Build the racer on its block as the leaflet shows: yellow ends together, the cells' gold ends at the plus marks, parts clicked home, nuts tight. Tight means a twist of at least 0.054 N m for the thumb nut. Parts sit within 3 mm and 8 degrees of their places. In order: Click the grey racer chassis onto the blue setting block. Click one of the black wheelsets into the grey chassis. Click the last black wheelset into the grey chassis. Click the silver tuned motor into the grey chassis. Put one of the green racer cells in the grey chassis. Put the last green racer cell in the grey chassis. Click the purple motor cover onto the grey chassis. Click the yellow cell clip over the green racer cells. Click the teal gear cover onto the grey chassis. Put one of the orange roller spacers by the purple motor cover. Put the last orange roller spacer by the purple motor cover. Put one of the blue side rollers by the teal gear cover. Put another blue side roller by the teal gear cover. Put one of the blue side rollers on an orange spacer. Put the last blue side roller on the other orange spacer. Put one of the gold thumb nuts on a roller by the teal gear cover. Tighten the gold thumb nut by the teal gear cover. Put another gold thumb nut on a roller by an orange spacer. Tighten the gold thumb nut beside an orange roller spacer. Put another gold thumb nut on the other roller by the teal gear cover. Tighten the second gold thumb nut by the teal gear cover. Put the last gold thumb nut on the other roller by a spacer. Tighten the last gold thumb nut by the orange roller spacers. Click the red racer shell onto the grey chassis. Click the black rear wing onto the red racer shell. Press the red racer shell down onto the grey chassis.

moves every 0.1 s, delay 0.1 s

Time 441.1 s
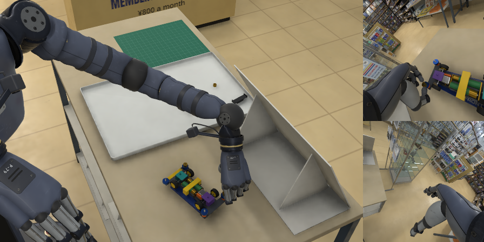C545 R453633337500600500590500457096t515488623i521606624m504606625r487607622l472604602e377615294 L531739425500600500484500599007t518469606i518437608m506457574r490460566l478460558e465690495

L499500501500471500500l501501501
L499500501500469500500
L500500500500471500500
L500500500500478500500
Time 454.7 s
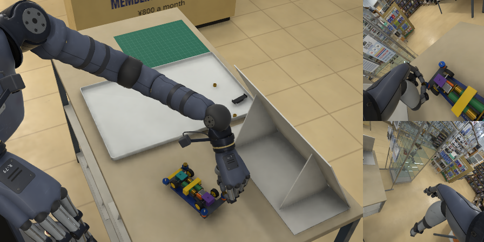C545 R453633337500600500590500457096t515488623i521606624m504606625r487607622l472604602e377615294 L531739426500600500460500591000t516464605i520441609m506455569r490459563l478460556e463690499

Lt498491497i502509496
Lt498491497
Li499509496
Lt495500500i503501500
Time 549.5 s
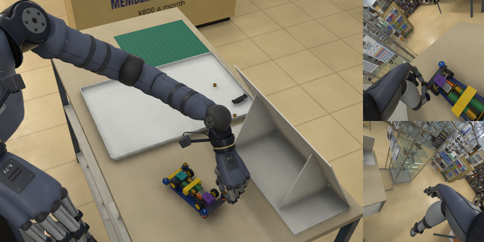C545 R453633337500600500590500457096t515488623i521606624m504606625r487607622l472604602e377615294 L531739425500600500460500592001t519465605i518441607m506456572r490458564l479460558e464689500

Lt499493498
hold
Lt499493497i501508496
hold
hold
Lt499493497
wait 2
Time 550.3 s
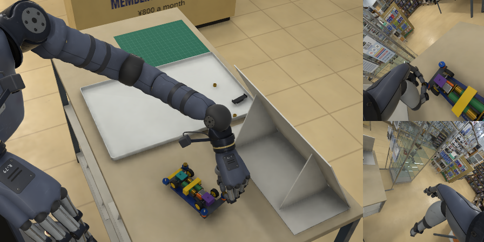C545 R453633337500600500590500457096t515488623i521606624m504606625r487607622l472604602e377615294 L531739425500600500460500592000t517464606i519442608m506456572r490458564l479460558e464689500

Lt499501500i501500500
Lt499502500i502497500
Lt499503499i502496499
hold
Lt502502500i499498500
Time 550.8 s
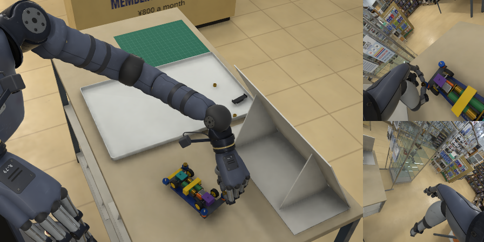C545 R453633337500600500590500457096t515488623i521606624m504606625r487607622l472604602e377615294 L531740426500600500460499592005t515467605i521438608m506456572r490458564l479460558e464689500

Lt503501500i497499500
Lt504501500i497499500
Lt502499500i498501500
Lt501496499i500506499
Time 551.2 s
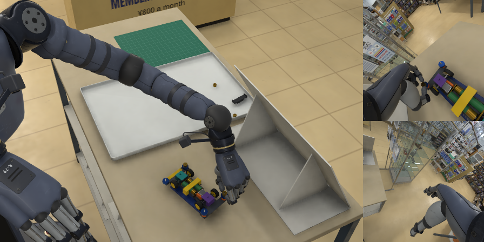C545 R453633337500600500590500457096t515488623i521606624m504606625r487607622l472604602e377615294 L531739426500600500460500592006t519468605i518437608m506456572r490458564l479460558e464689500

Lt500492498i501510497
Lt500491498i502510497
Lt498493498
hold
Lt499493497i501508496
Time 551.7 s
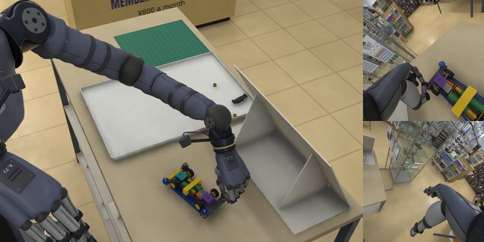C545 R453633337500600500590500457096t515488623i521606624m504606625r487607622l472604602e377614294 L531739426500600500460500592001t518464606i519442608m506456572r490458564l479460558e464689500

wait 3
Lt500493497
hold
hold
Lt501496498i501505498
Lt501501499i501499499
Lt501504500i501495500
hold
Li500497500
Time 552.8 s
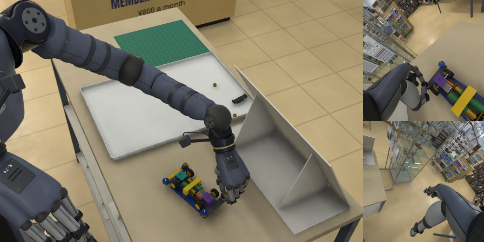C545 R453633337500600500590500457096t515488623i521606624m504606625r487607622l472604602e377615294 L531739426500600500460499592004t518467606i520439608m506456572r490458564l479460558e464689500

hold
Li499500500
Li499500500
Lt500501500m500500501r500501501
Lt500502501i499499500m500500502l500501501
hold
Lt499500500i499501500r500501501
L500499500500499499500i500501500
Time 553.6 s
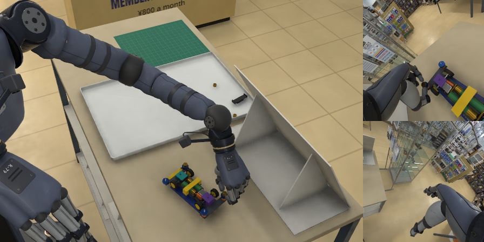C545 R453633337500600500590500457096t515488623i521606624m504606625r487607622l472604602e377615294 L531739425500600500460500592008t518470607i518436608m506456574r490460566l479461559e464689500

Lt500495500i501505500
L500500500i500505500
Li500505500
Lt500503500i500505500
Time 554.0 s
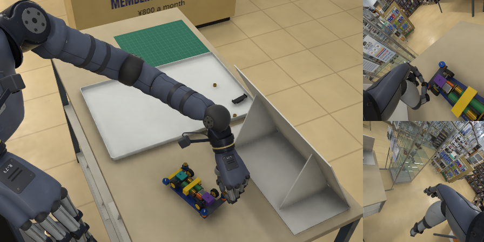C545 R453633337500600500590500457096t515488623i521606624m504606625r487607622l472604602e377615294 L531739425501600500459500591002t518466607i518441608m506456574r490460566l479461559e463689500

Lt500498497i501505497m500500499r500499499
Lt501491494i502510493m500500497r500500497l500500497
Lt501488493i502511492
Lt501492496i502508495m500500497r500500497l501500497
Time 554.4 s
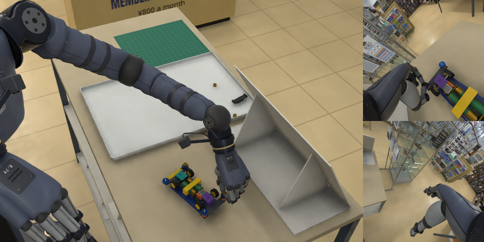C545 R453633336500600500590500457096t515488623i521606624m504606625r487607622l472604602e377615294 L531739425501600500459500591001t517466605i518443607m506456572r490460564l479461557e463689500

Lt501490496i502510495m500500497r500500497l501499498
Li502511494m500500497r500500497l501499498
L499500500499502500500m500500497r500500497l500500498
L499500500499507500500t502490495m500500497r500500497l500500498
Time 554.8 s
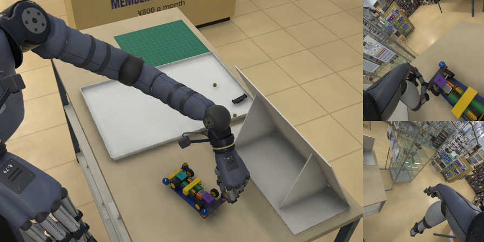C545 R453633337500600500590500457096t515488623i521606624m504606625r487607622l472604602e377615294 L531739425501600500461500592001t517465606i518443608m507456568r490460560l479460554e463689500

L499500500500513500500t502489495i503512493m500500497l500500498
L499500500501519500500t502488494i503513492m500500497r500499498l500499498
L499500499500520501500t501488494i502515491m500500497
L499500499500516500500t501487493i499515490m500499498r499499499l500499499
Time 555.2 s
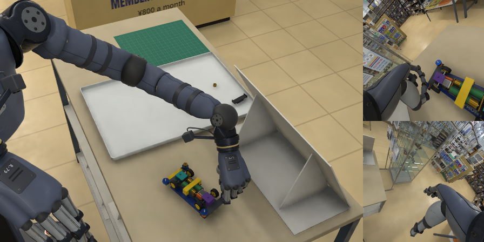C545 R453633337500600500590500457096t515488623i521606624m504606625r487607622l472604602e377614294 L531739425500600500484500599001t517465606i519442608m507456564r491459558l479459552e467687496

L501500500500510500500m500499498r499499499l500499499
hold
L500500500500501500500r500499499
hold
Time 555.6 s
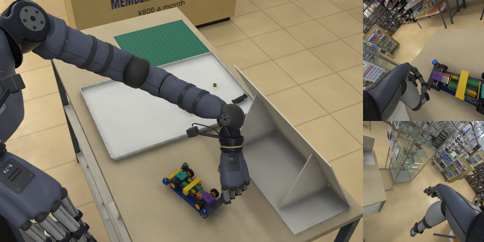C545 R453633337500600500590500457096t515488623i521606624m504606625r487607622l472604602e377615294 L531739425500600500493500600001t518465606i519443608m507455562r490458556l478458551e468686495

hold
Lt501493497i502508496
Lt500499500i500501500
Lt500502500i500499500
L500500500t500503500i499497500
Lt500504501i500496500
Lt500503500
Lt499500500i500497500m500501503r500501502l500501502
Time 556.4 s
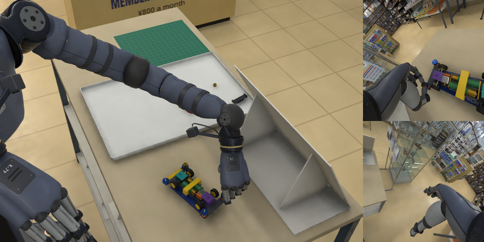C545 R453633337500600500590500457096t515488623i521606624m504606625r487607622l472604602e377615294 L531739425500600500493500600007t518469606i518439609m507455562r490458556l478458551e468686494

Li499499499m500501506r500501504l501502503
Ll501503504
Lm500500506r500501506l500501505
Lm500500506l500501504
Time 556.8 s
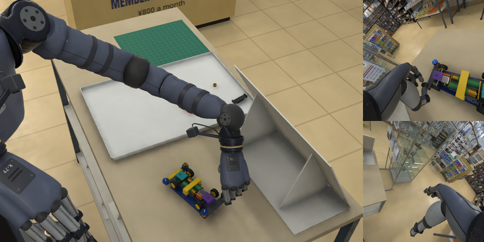C545 R453633337500600500590500457096t515488623i521606624m504606625r487607622l472604602e377615294 L531739425500600500493500600006t517468606i518438608m507456568r490459560l479460554e468686494

Lt500501500r500500504l500500503
Lr500500502
L500495502m500500501r500500502l500500502
L500487504500499500500
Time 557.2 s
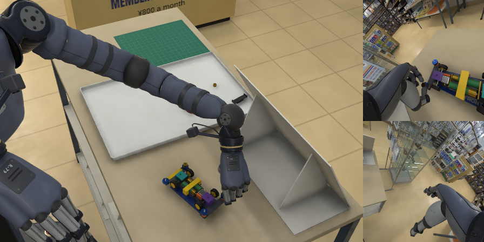C545 R453633337500600500590500457096t515488623i521606624m504606625r487607622l472604602e377615294 L531739425500600500493500600007t517469606i518437608m507456573r490460565l478461558e468686495

L500484514500496500500t500503500i500497500
L500488531500491500500
L500493545500486500500
L500495551500484500500
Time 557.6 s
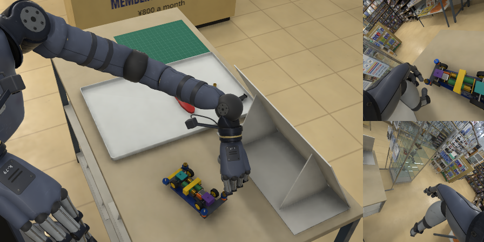C545 R453633336500600500590500457096t515488623i521606624m504606625r487607622l472604602e377615294 L531734434500600500483500599011t517471606i518435608m507456574r490460566l478461560e464684506

L500497553500484500500
L500498554500483500500e480485541
L500498553500483500500
L500499553500483500500
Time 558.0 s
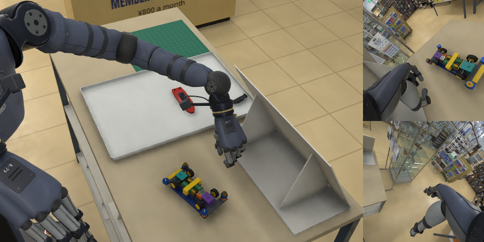C545 R453633337500600500591500457096t515488623i521606624m504606625r487607622l472604602e377615294 L531732457501600500459500591011t517472606i518434608m507456574r490460566l478461560e455679524

L500500554500483500500
L500501554500483501500
L500502554500484501500
L500503553500484500500
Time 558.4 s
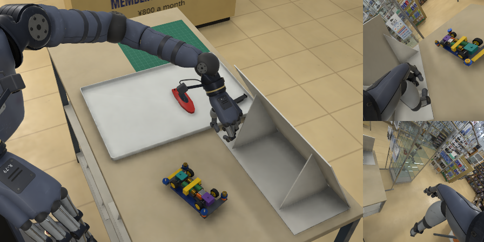C545 R453633337500600500590500457096t515488623i521606624m504606625r487607622l472604602e377615294 L531732481500600500437500578011t517472606i518434608m507456574r490460566l478461560e447670536

L500504553500483500500
L500505553500483500500
L500505554501483500500
L500506554501483500500
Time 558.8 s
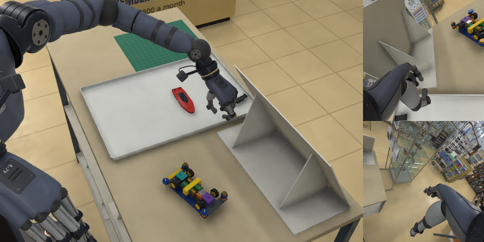C545 R453633337500600500590500457096t515488623i521606624m504606625r487607622l472604602e377615294 L531734504500600499420501560011t517472606i518434608m507456574r490460566l478461560e441661544

L500506553500484500500
L500507553500484500500e494489506
L500507553501483500500
L500508553501483500500
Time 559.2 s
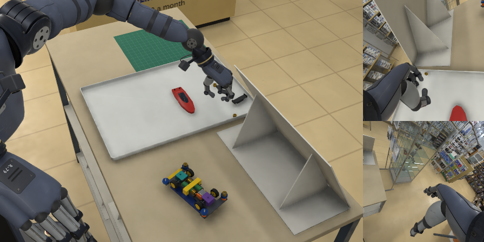C545 R453633337500600500590500457096t515488623i521606624m504606625r487607622l472604602e377614294 L531737527500600500408501538011t517472606i518434608m507456574r490460566l478461560e437656547

L500508551501484500500
L500508548500485500500
L500506540500488500500
L500504530501491500500
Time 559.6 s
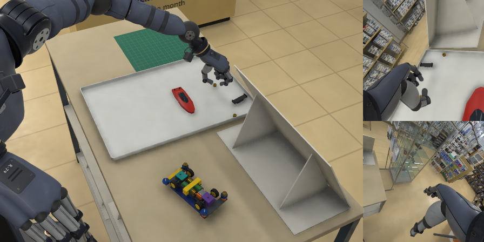C545 R453633337500600500590500457096t515488623i521606624m504606625r487607622l472604602e377614294 L531740548500600499401500516011t517472606i518434608m507456574r490460566l478461560e436660546

L500502518501494500500
L500501507
hold
hold
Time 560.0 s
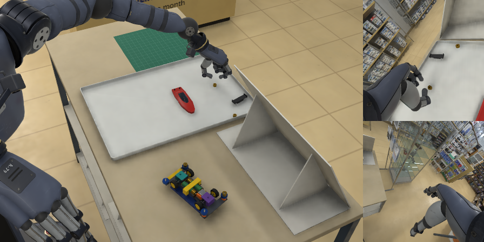C545 R453633337500600500590500457096t515488623i521606624m504606625r487607622l472604602e377614294 L531741555500600500400500509011t517472606i518434608m507456574r490460566l478461560e436661546

L500507500
L500514501
L500517500
L501515500
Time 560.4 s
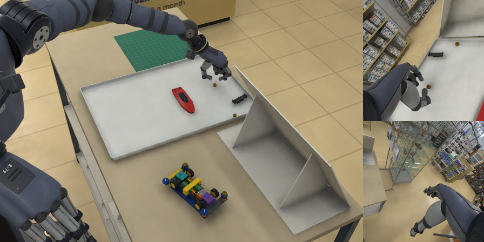C545 R453633337500600500590500457096t515488623i521606624m504606625r487607622l472604602e377614294 L531745555500600500400500509011t517472606i518434608m507456574r490460566l478461560e437665544

L500514500
L500511500
L499507500
hold
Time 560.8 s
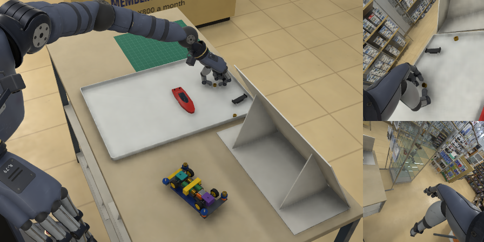C545 R453633337500600500590500457096t515488623i521606624m504606625r487607622l472604602e377614294 L532750555500600500400500509011t517472606i518435608m507456574r490460566l478461560e438670541

hold
Lt500496500i500504500
L500501500t500495500
Li500504500
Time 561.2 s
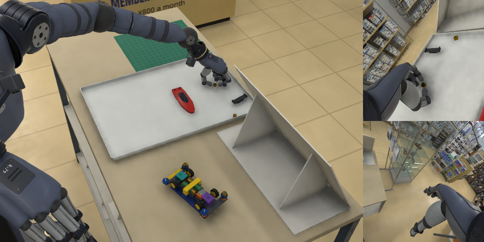C545 R453633337500600500590500457096t515488623i521606624m504606625r487607622l472604602e377614294 L532750555501600500400501509009t517470606i518436607m507456574r490460566l478461560e438670541

Li500504500
Li500504501
Lt500498500i500504501
Lt500500501i500499500
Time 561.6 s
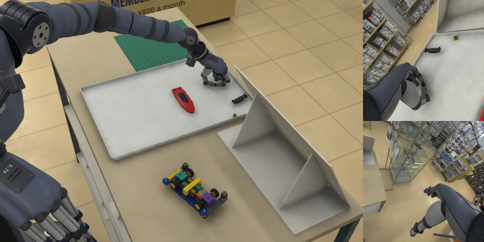C545 R453633337500600500590500457096t515488623i521606624m504606625r487607622l472604602e377614294 L532750555501600500400501509003t517467606i518441608m507456574r490460566l478461560e438670541

Lt500499499i500501499r500500499l501500499
Lt501498498i501503498m500500497r500500497l501500497
hold
Lt500497499m500500497r500500497l501500497
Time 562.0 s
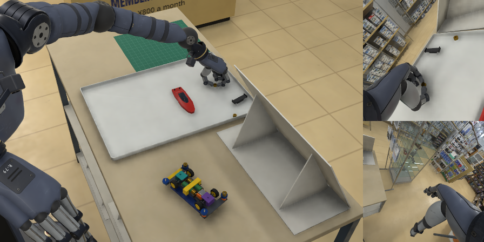C545 R453633337500600500590500457096t515488623i521606624m504606625r487607622l472604602e377614294 L532750555500600500400500509002t518466606i519441607m507456572r490460564l479461558e438670541

Lm500500497r500500497l501500497
Li500503500m500500497r500500497
L500500500t500499500i500502501m500500497l500499498
L500496500i500502500r500499499
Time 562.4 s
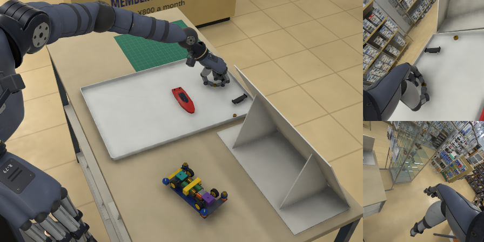C545 R453633337500600500590500457096t515488623i521606624m504606625r487607622l472604602e377614294 L532750555501600500400501509002t517466606i519442607m507456568r490460561l479461555e438670541

L500491500
L501482499r499498500
L501476494500502500500e499474511
L502477477500506500500e501474510
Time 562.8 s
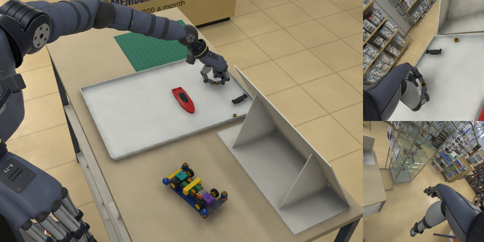C545 R453633337500600500590500457096t515488623i521606624m504606625r487607622l472604602e377614294 L532745555500600500400500509002t517466606i518442608m507456567r490459560l479460554e437663545

L504483460500510500500
L505488450500512500500
L506491448500513501500
L507492447499514500500
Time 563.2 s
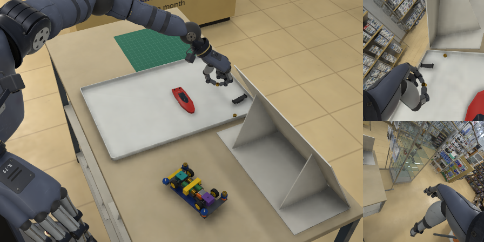C545 R453633337500600500590500457096t515488623i521606624m504606625r487607622l472604602e377615294 L533738537500600501403500524002t517466606i518442608m507456567r490458560l479460554e439657546

L506492447499514500500
L503492447500514500500
L500492447500514500500
L495494447499515500500
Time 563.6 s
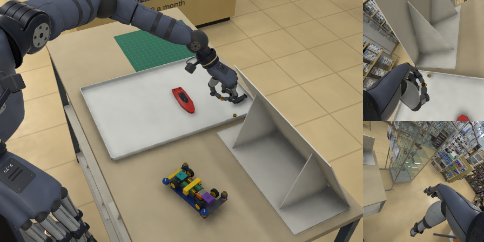C545 R453633337500600500590500457096t515488623i521606624m504606625r487607622l472604602e377615294 L535735515500600501410500544002t517466606i518442608m507456567r490458560l479460554e442661543

L490495448499515500500
L485496450500515500500
L480497450500515500500
L477497451499515500500
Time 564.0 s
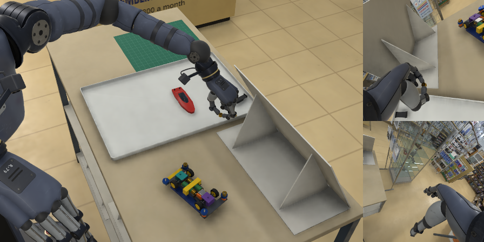C545 R453633337500600500590500457096t515488623i521606624m504606625r487607622l472604602e377615294 L530733492500600501422500563002t517466606i518442608m507456567r490458560l479460554e443664541

L474498453499515500500
L472499455499515500500
L470500456500515500500
L468500457500515500500
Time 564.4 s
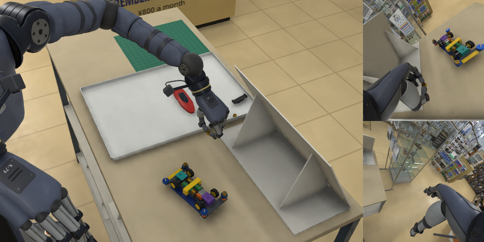C545 R453633337500600500590500457096t515488623i521606624m504606625r487607622l472604602e377615294 L519733472501600500438500579002t517466606i518442608m507456567r490458560l479460554e444668539

L467501458500514501500
L465502460500514501500
L465501460499514500500
L465501463499513500500
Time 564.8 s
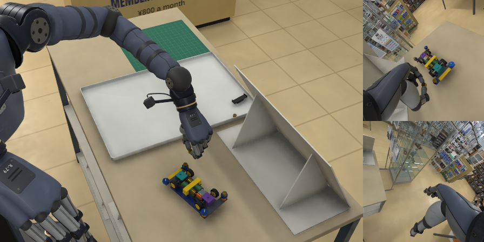C545 R453633337500600500590500457096t515488623i521606624m504606625r487607622l472604602e377615294 L504733454501600501456500590002t517466606i518442608m507456567r490458560l479460554e445674536

L467502467500512501500
L474501475500509500500
L482501483499506500500
L491501491499504500500
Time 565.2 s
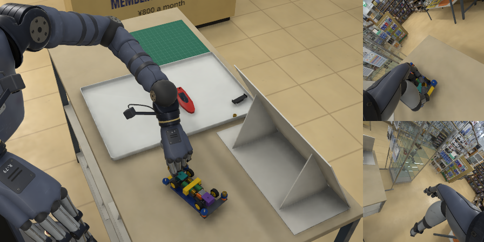C545 R453633337500600500590500457096t515488623i521606624m504606625r487607622l472604602e377615294 L491734441501600500471500596002t517466606i518442608m507456567r490458560l479460554e445679532

hold
L500500500500500501500
hold
hold
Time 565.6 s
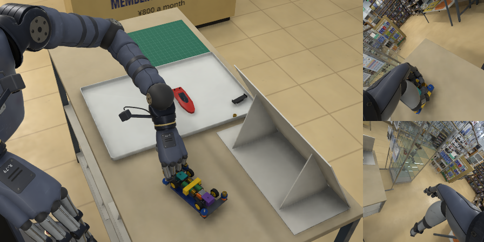C545 R453633337500600500590500457096t515488623i521606624m504606625r487607622l472604602e377615294 L490734440500600500473500596002t517466606i518442608m507456567r490458560l479460554e445679532

L500507500
L500514500
L500515500
L501511500
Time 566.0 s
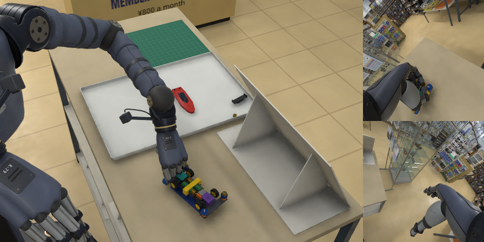C545 R453633337500600500590500457096t515488623i521606624m504606625r487607622l472604602e377615294 L490737440500600500473500596002t517466606i518442608m507456567r490458560l479460554e445680531

L500508500
L499506500
L500504500
hold
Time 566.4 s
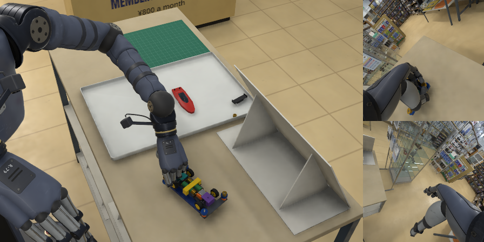C545 R453633337500600500590500457096t515488623i521606624m504606625r487607622l472604602e377615294 L490741440500600500473500596002t517466606i518442608m507456567r490458560l479460554e444682530

hold
hold
L500501500t501498499i500503498m500500501l500500501
L500503500t501497499
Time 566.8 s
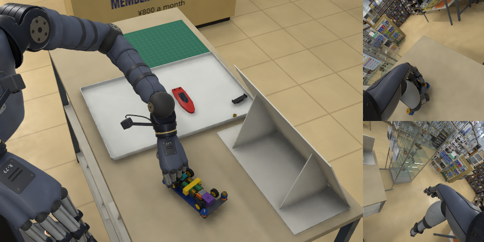C545 R453633337500600500590500457096t515488623i521606624m504606625r487607622l472604602e377615294 L490741440500600500473500596002t517466606i518442608m507456567r490458560l479460554e444682530

L499502500500504500500
L499501500500510500500r500500499
L500500500500516500500m500500499l500500499
L500500500500520500500
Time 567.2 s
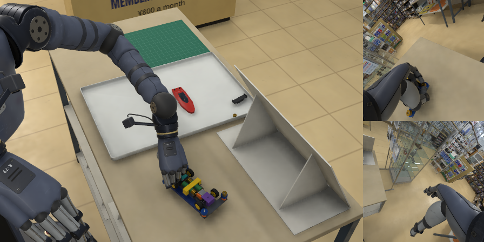C545 R453633337500600500590500457096t515488623i521606624m504606625r487607622l472604602e377615294 L490742440500600500486500599002t518466606i518442607m507456568r490458560l478460555e446682529

L500500499500518500500
L500500500500514500500i501504499
L500500500500508500500r500500499
Lm500499499l501499499
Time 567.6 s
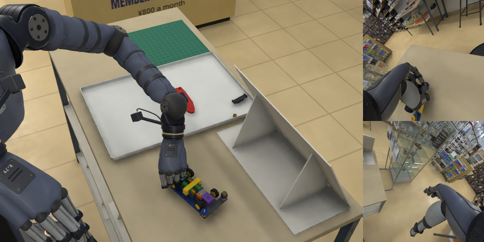C545 R453633337500600500590500457096t515488623i521606624m504606625r487607622l472604602e377615294 L490742439500600500508500600001t519466606i519442608m507456567r490458559l478460554e449682526

Lt500497499
Lr500499499
Lt501494497i501506497m500500501r500500501l500500501
Lt500500499i500499499m500500502r500501502
Lt500503500i500495500m500500503r500501503l500501502
Lt500503500m500500503l500501502
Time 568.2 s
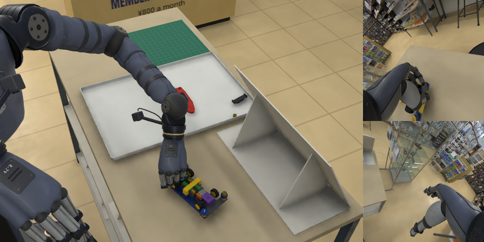C545 R453633337500600500590500457096t515488623i521606624m504606625r487607622l472604602e377615294 L490742439500600500508500600002t519466606i519441607m507456567r490459560l478459554e449682526

Lt501502500m500500503r500500502l501500502
Li499499500r500500502l501500502
Lm500500502r500500502
Lt501499500i500502500
Lt500495499i501506499r500500501l500500501
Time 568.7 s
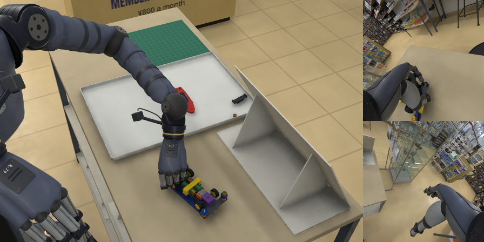C545 R453633337500600500590500457096t515488623i521606624m504606625r487607622l472604602e377615294 L490742439500600500508500600007t520468606i518437607m507456571r490459563l479460557e449682526

Lt500491498i501510497m500500501r500500501
Lt498491498i501510497l500500501
Lm500500501r500500501
Lt498493497i502508497
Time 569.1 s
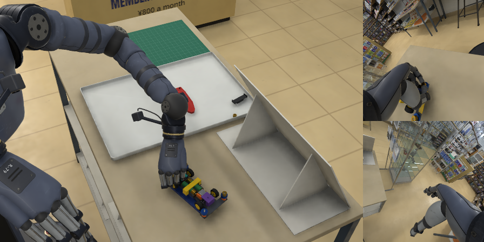C545 R453633337500600500590500457096t515488623i521606624m504606625r487607622l472604602e377615294 L490742439500600500508500600001t519465606i518442608m507456572r490459564l478460558e449682526

hold
Lt498492496i503508496
Lt498492496m500500501
Lt498491496i502509496l500500501
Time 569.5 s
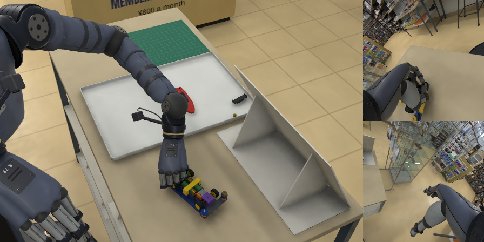C545 R453633337500600500590500457096t515488623i521606624m504606625r487607622l472604602e377615294 L490742439500600500508500600001t517465607i521442608m507456573r490459565l478460558e449682526

Lr500500501
Lt499490497i500509496
Lt497498500i502502499
Lt497501500i503500500
